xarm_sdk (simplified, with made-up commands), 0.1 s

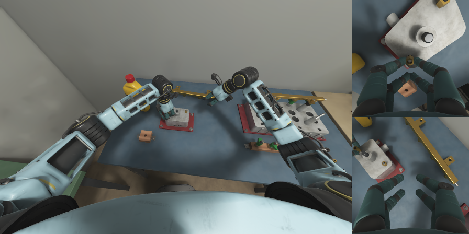R 549 -210 175, 35 30 -89, 65 -76 0, 23, tips 19 -20 131, 19 19 131, -19 19 131, -19 -19 131. L 508 30 99, 0 0 -100, -77 -64 0, 9, tips 19 12 130, 19 -14 131, -19 -6 130, -19 6 130. Base. Head -3 56. Camera 126 -5 648, 56 -3 -83, -5 -100 0
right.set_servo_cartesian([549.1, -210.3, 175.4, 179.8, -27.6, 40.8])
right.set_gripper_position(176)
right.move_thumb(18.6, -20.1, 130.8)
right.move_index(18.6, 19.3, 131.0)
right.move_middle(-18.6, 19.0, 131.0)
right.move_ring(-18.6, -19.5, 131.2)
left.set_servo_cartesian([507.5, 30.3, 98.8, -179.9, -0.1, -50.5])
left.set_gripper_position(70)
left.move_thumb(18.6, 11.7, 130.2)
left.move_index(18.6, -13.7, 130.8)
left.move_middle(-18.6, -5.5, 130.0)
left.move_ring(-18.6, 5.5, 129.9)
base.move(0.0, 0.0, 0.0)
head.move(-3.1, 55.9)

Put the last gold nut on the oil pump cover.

right.set_servo_cartesian([549.0, -210.2, 175.5, 179.8, -27.6, 40.8])
right.set_gripper_position(175)
right.move_thumb(18.7, -20.2, 130.7)
right.move_index(18.6, 18.4, 130.3)
right.move_middle(-18.6, 19.4, 131.1)
right.move_ring(-18.6, -19.8, 131.2)
left.set_servo_cartesian([508.8, 30.9, 94.3, -179.9, -0.1, -55.8])
left.set_gripper_position(0)
left.move_thumb(18.6, 1.9, 126.0)
left.move_index(18.6, 1.5, 124.0)
left.move_middle(-18.6, 7.5, 122.8)
left.move_ring(-18.6, -7.4, 122.7)
base.move(0.0, 0.1, 0.0)
